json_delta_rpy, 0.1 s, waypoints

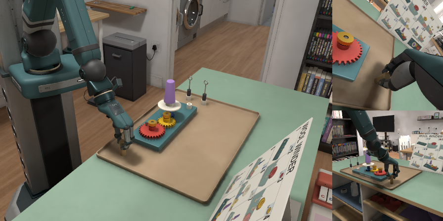R 504 68 51, 0 0 -100, 99 11 1, 14, tips 15 30 125, 21 60 125, 4 59 126. Camera 1184 -315 640, -67 54 -52, 61 79 4

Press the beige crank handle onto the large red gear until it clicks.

{"arm": {"position": {"x": 0.7, "y": 0.3, "z": -0.2}, "rotation": {"roll": -0.1, "pitch": 0.0, "yaw": 0.1}, "grip": 0.00, "thumb": {"thumb_x": 1.0, "thumb_y": 14.4, "thumb_z": -3.8}, "index": {"index_x": -1.0, "index_y": -6.0, "index_z": -2.2}, "middle": {"middle_x": 0.0, "middle_y": -2.2, "middle_z": -1.6}}}
